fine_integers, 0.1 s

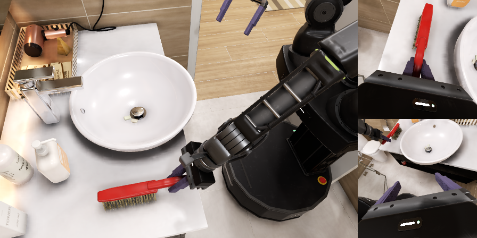R 358 -236 1017, 54 41 -74, 55 -83 -6, 110. L 663 231 856, 53 0 -85, 0 -100 0, 22. Camera 708 468 1535, -13 -55 -82, -98 20 2
35806,-23631,101720,-26022,-7515,-9794,11000,66318,23118,85551,30177,6,8653,2168

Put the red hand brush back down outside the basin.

35827,-23642,101718,-26021,-7518,-9805,11000,66277,23048,85462,30183,4,8637,6168
